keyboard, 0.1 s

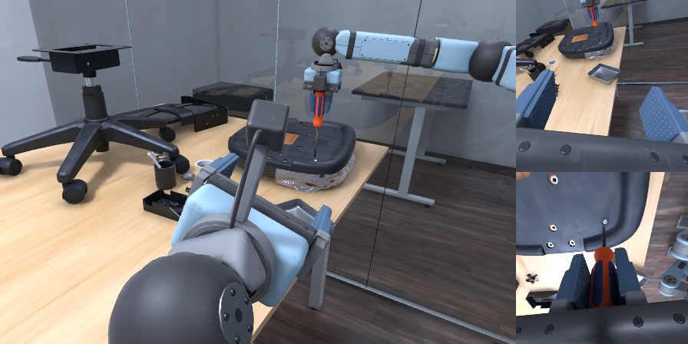R 183 255 1001, 1 100 2, 93 0 -37, 29. L 15 172 309, 31 7 95, 87 38 -31, 94. Camera 492, 1 42 91, 100 -2 0

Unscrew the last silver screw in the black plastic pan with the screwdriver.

R> d3 s1 e11 x9
